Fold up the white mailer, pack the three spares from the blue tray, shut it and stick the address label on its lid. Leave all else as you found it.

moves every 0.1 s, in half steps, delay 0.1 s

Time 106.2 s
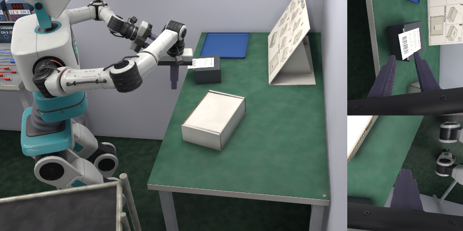C538 R469750610486598513401486497000e441685537 L467747673581558495558419496036e382720744

hold
hold
hold
hold
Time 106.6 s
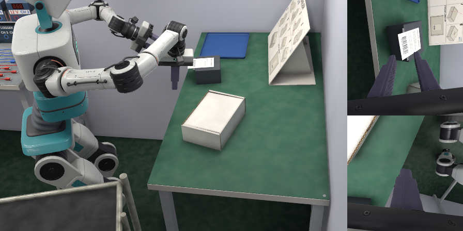C538 R470750610486598514401486497000e441685537 L468747673581559495559419496036e383720744

L522526499
L540550499
L548558499
L546550498
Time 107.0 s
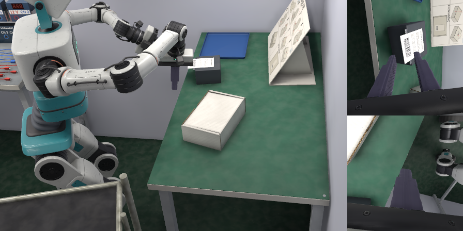C538 R470750610486598514401486497000e441685537 L474754673581559495559419496036e384722743

L544536497
L544522497
L543512499
L542506498500500500464
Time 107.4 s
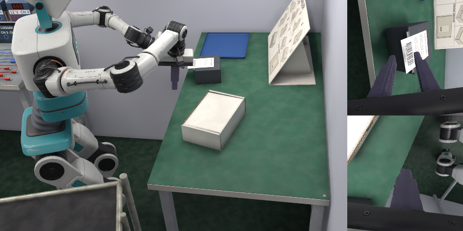C538 R470750610486598514401486497000e441685537 L483761673581559495559419496036e387726739

L524498499
L508492498
L502490501
L500488500
